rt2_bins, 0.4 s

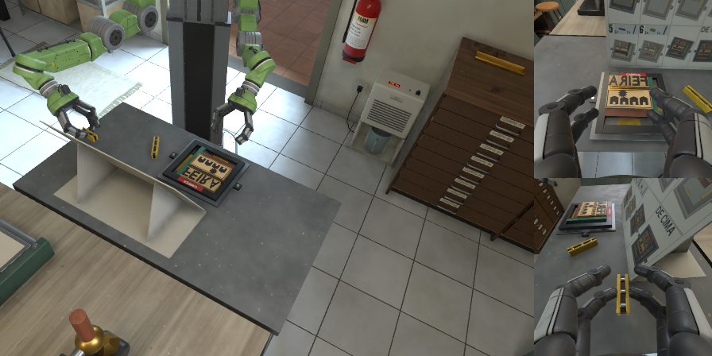R 611 -312 87, 45 69 -57, 84 -55 0, 31, tips 18 -24 146, 18 23 146, -18 14 144, -18 -15 144. L 642 129 139, 70 -40 -60, -50 -87 0, 74, tips 18 45 147, 18 -45 147, -18 -45 146, -18 45 147. Base. Camera 1597 84 1007, -66 14 -74, 6 99 14

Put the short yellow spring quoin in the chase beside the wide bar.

0 125 196 125 129 127 135 191 128 128 128 128 128 128 128 128 128 128 128 128 128 128 128 128 128 128 104 128 128 128 128 128 128 128 128 128 128 128 128 128 128 128
